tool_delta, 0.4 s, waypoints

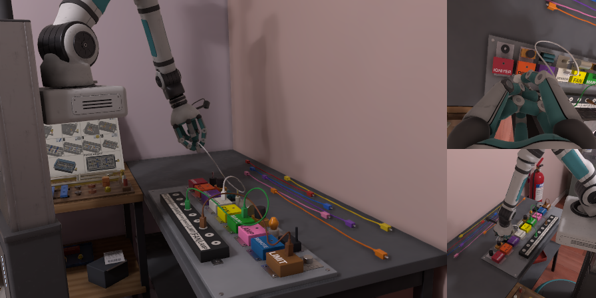R -105 266 1424, 34 94 -4, -37 9 -93, 15, tips 0 11 131, 12 -5 146, -13 -19 86, -9 10 146, 14 8 112. Base. Camera 445, -1 19 98, 100 4 0

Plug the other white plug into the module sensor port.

R503617500458526468497t500507492i492504495m501502507r508494495l505498491 B500500500
